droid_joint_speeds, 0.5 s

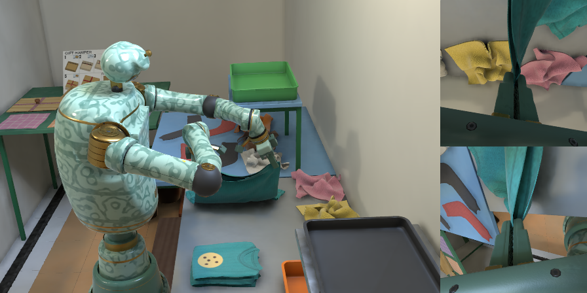R joints 82 24 -87 128 90 -73 125, 314 63 217, 1 57 -82, 0 -82 -57, 2. L joints 82 12 -77 83 89 -120 -75, 581 59 212, 41 16 -90, -2 99 16, 3. Torso joints 354. Base. Camera 414 -1637 1027, -1 92 -40, 100 0 -5

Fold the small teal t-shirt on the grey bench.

[-0.22, 0.37, -0.14, 0.13, -0.18, 0.06, -0.26, 0.96, -0.22, -0.22, -0.01, -0.23, -0.45, 0.51, -0.19, 0.95, 0.000, 0.000, 0.000, 0.000]
